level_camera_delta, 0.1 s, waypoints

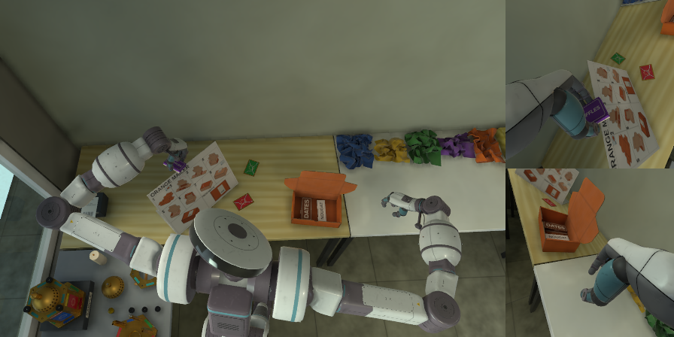R 632 1616 645, -7 100 6, -69 -9 72, 23, tips 22 28 153, 22 88 154, 9 54 93. L -363 1415 794, -23 95 -21, -46 -29 -84, 50, tips 21 -21 153, 30 -91 154, 6 -91 154. Base. Camera 2578, -1 88 47, 100 1 0

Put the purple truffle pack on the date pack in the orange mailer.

R499500499500500500500t500500500i500500500m500500500 L555505495496513497485t501488499i500509498m500503499 B500500500
